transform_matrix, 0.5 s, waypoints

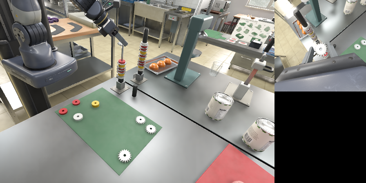R 493 161 272, 43 56 -71, 79 -61 0, 47. Base. Camera 859 -420 512, -32 73 -61, 87 48 11
matrix: 0.428 0.792 0.435 0.493 0.562 -0.610 0.559 0.161 0.708 0.005 -0.706 0.272; gripper: 0.047
base: 0.000 0.000 0.000

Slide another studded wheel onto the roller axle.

matrix: 0.442 0.777 0.448 0.493 0.552 -0.630 0.547 0.161 0.707 0.005 -0.707 0.245; gripper: 0.043
